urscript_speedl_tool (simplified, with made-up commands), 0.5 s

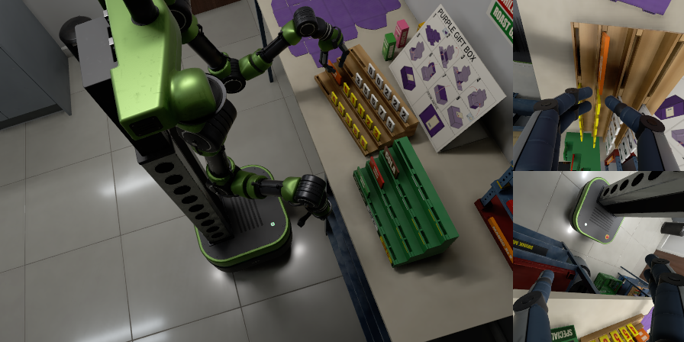R -25 1285 502, -30 87 39, -71 -48 52, 126, tips 0 -75 146, 12 74 147, -12 74 147. L 116 1222 1020, 17 96 -23, 92 -7 38, 18, tips 0 18 146, 12 -17 146, -12 -17 146. Base. Camera 2210, -13 89 44, 99 15 0

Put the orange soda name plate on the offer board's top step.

right: speedl(in_tool([0.000, 0.001, 0.000, 0.00, 0.00, 0.00]), a=5)
right: rq_move(0)
right: set_thumb([0.000, 0.000, 0.000])
right: set_index([0.000, 0.000, 0.000])
right: set_middle([0.000, 0.000, 0.000])
left: speedl(in_tool([0.031, 0.004, 0.005, 0.00, 0.00, 0.00]), a=5)
left: rq_move(220)
left: set_thumb([0.000, 0.000, 0.000])
left: set_index([0.000, 0.000, 0.000])
left: set_middle([0.000, 0.000, 0.000])
set_base([0.000, 0.000, 0.000])
